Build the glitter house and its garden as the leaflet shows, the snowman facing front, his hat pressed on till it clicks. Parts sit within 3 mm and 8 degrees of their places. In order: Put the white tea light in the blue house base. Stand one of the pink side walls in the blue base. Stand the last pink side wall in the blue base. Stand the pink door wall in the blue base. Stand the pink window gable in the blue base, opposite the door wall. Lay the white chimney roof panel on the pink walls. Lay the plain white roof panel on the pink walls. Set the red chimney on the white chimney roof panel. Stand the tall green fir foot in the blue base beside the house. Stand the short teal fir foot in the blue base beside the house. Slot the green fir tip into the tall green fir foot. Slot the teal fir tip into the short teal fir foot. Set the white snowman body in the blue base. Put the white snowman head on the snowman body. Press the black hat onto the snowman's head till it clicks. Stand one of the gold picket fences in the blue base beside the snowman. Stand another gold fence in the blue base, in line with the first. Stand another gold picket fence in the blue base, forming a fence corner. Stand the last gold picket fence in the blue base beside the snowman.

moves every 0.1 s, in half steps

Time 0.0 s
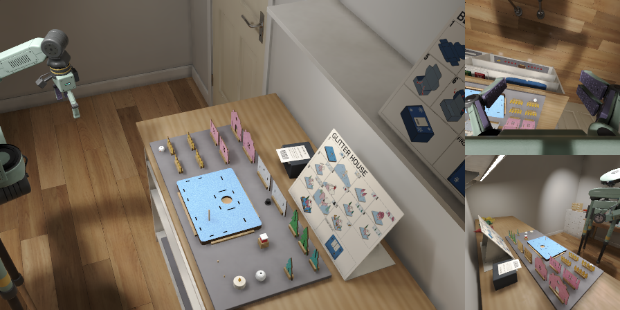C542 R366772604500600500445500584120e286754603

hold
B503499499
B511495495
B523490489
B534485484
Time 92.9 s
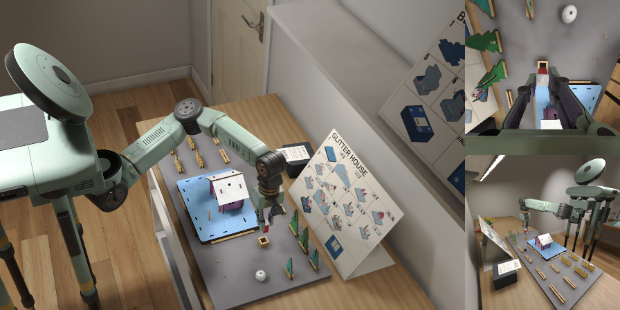C542 R531818519500600500406500465021e470765585

R483476521
R465468547
R451470567
R444472579498500499500
R441470582
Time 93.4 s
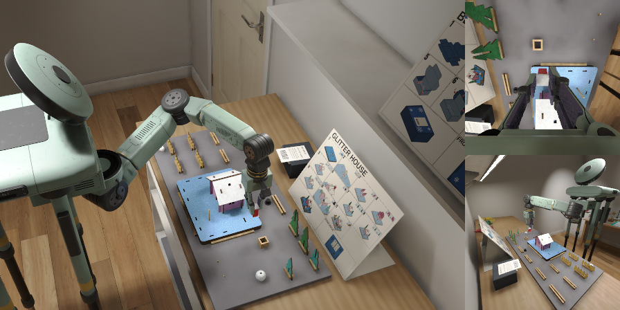C542 R521811532501600499406501465021e457763596

R441470582500500500500
R441470580
R442472578
R446476574500500500500
R461494556
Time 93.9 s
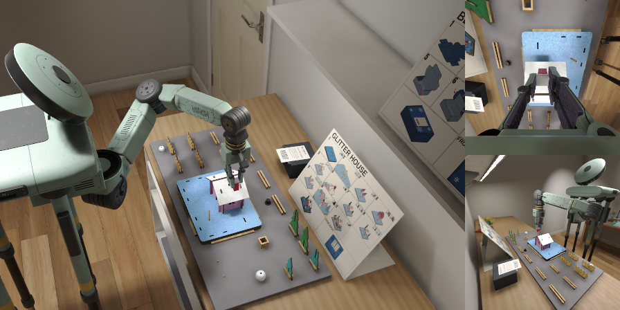C542 R506803553502600499406502465021e435763608

R480512531
R493514512
hold
hold
hold
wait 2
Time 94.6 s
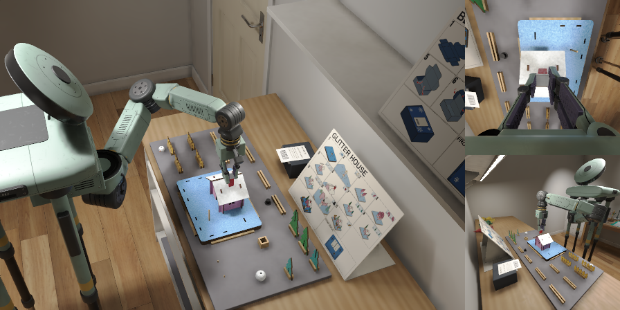C542 R503805557502600499406501465021e431764610

hold
R499506502
R499510504
R498510506
R498510506
R497510507
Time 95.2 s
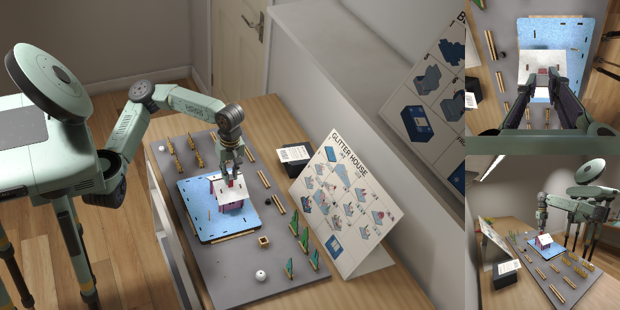C542 R502807558502600499406501465021e430765611

R498508506
R499506504
hold
hold
R500500500500500500515
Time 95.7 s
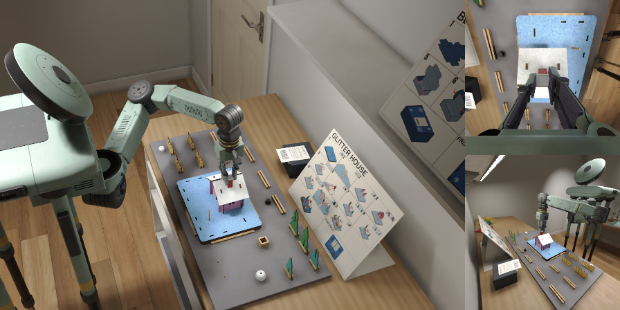C542 R502808559502600499406501465021e429766611

hold
hold
hold
hold
hold
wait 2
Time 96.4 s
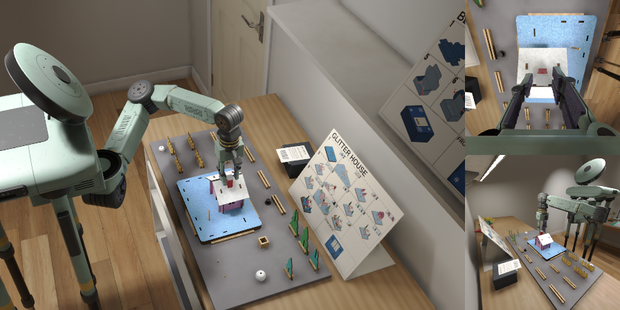C542 R502808559502600499406501465036e429766611

R500484500
R504468500
R521462491
R542466480501500503488
R568488468
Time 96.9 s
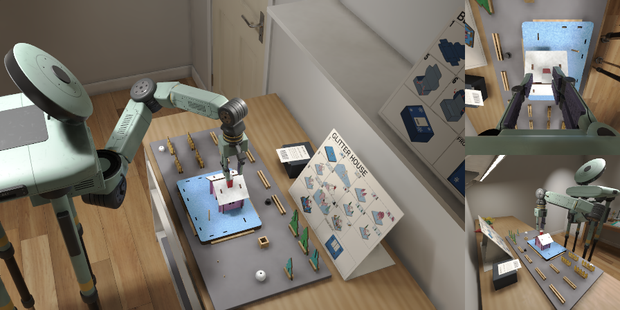C542 R506801557501600499406501465034e434762608

R586510460
R589520457
R590520455
R592522456
R594524457
